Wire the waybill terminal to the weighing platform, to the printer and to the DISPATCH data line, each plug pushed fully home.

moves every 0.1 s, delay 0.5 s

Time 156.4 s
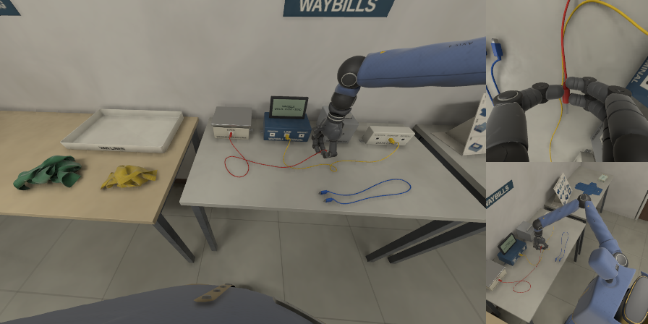C547 R588640392502600500466500594004t500484657i515507661m485513660e650514314

R487511522500464500500e478503519
R488517525500467500500e479513521
R489517525501474500500e486524519
R494512523501486500500e490523515
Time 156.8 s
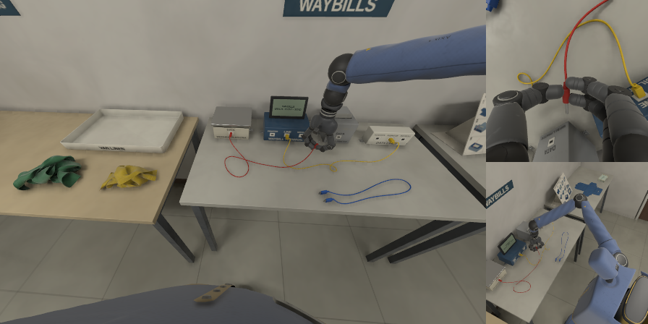C547 R583641400501600501420500560004t500484657i515507661m485513660e641511320

R499505517e492513510
R500500508
hold
hold
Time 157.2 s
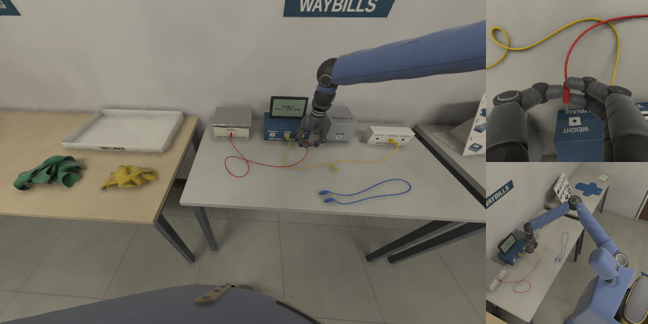C547 R579648411501600501401500515004t500484657i515507661m485513660e633516328

R499499499
hold
hold
R499499499
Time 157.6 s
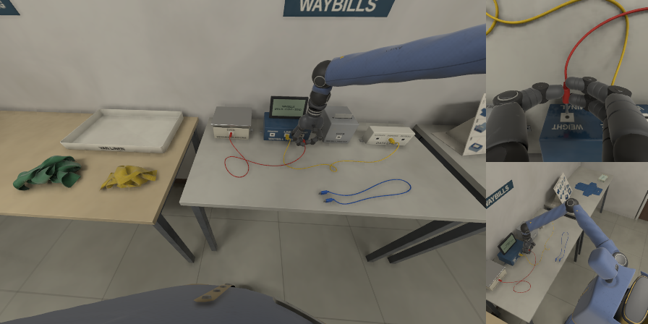C547 R578649416500600502401500512004t500484657i515507661m485513660e630518331

hold
hold
R498498502502501500500
R498498505504503500500
R498498504
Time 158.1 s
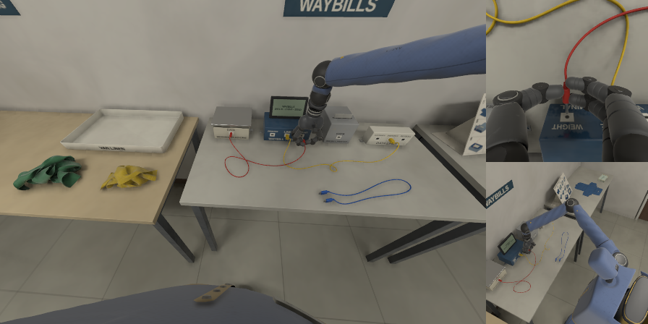C547 R578650416500600502401500512004t500484657i515507661m485513660e630518331

hold
hold
hold
R499500500501500499500
R499502502
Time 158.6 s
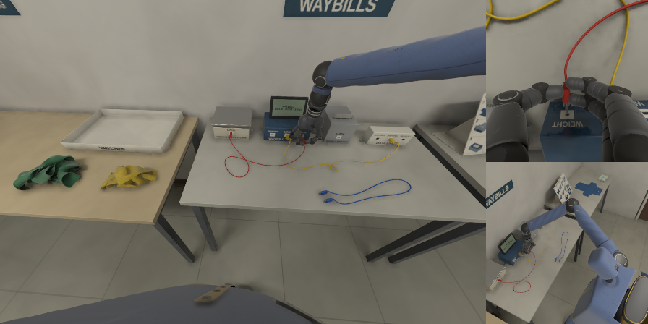C547 R578650418500600505401500515004t500484657i515507661m485513660e631519330

R499503503501500500500
R499502503
R500500502
R499498502
R499498503
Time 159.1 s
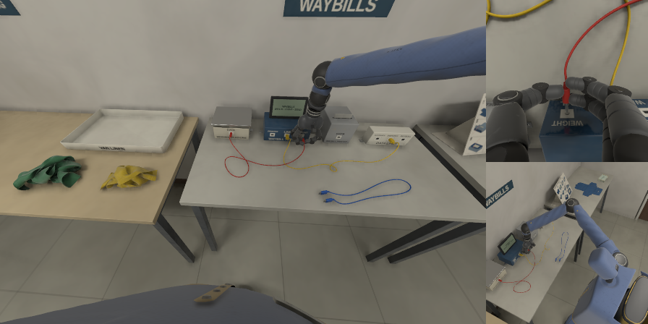C547 R578650419501600506401500514004t500484657i515507661m485513660e631519331

R499498503
hold
R499498500
hold
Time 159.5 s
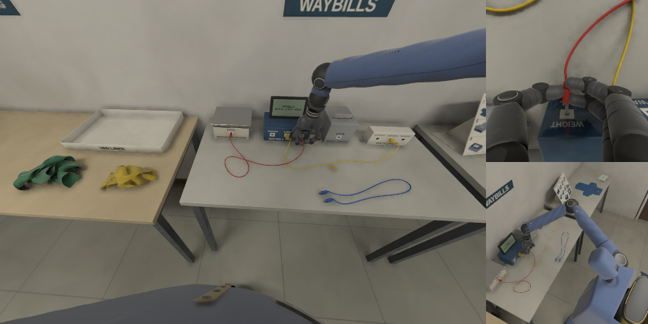C547 R578651420501600507401500515004t500484657i515507661m485513660e631520331

hold
R500499504t500520489i500482488m500482490
R500499509
R500498511
R500498513
